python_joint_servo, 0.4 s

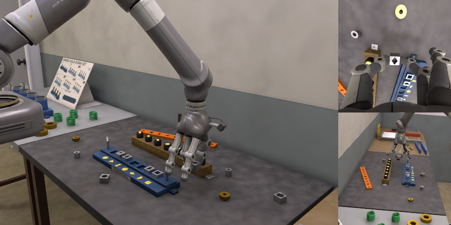R joints 13 48 -25 100 18 45 108, 537 -300 937, 1 0 -100, -99 -11 -1, 22, tips 0 -24 175, 30 98 175, 0 22 177, -30 96 176. Torso joints 880. Camera -182 -915 1382, 67 69 -29, 71 -70 0
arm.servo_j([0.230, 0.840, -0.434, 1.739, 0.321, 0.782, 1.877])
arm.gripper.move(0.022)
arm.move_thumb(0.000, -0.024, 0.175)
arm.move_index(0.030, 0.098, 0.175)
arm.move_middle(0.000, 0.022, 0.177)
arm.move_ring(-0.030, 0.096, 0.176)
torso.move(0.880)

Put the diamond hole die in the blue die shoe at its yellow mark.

arm.servo_j([0.041, 0.706, -0.473, 1.999, 0.393, 0.671, 2.031])
arm.gripper.move(0.007)
arm.move_thumb(0.000, -0.012, 0.171)
arm.move_index(0.030, 0.094, 0.176)
arm.move_middle(0.000, 0.003, 0.170)
arm.move_ring(-0.030, 0.094, 0.177)
